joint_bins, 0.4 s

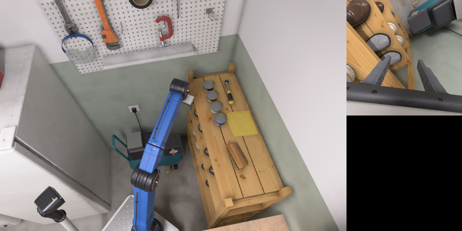R joints -11 15 57 0 93 4, 972 70 1062, 25 5 -97, -13 99 2, 71. Camera 285 -388 2264, 41 34 -85, 57 -82 -5

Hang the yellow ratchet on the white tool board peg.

159 138 98 155 115 71 120
